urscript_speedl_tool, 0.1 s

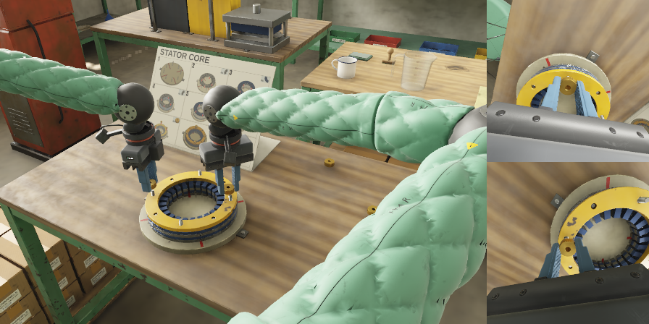R -52 581 765, -1 100 0, -93 0 -36, 25. L -242 581 790, 1 100 0, 25 0 97, 25. Base. Camera 677, -2 56 83, 100 3 0

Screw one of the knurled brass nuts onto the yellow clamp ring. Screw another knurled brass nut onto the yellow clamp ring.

speedl(in_tool([0.011, -0.013, 0.000, 0.00, 0.00, 0.00]), a=5) # right
rq_move(218) # right
speedl(in_tool([-0.016, -0.002, 0.000, 0.00, 0.00, 0.00]), a=5) # left
rq_move(218) # left
set_base([0.000, 0.000, 0.00])
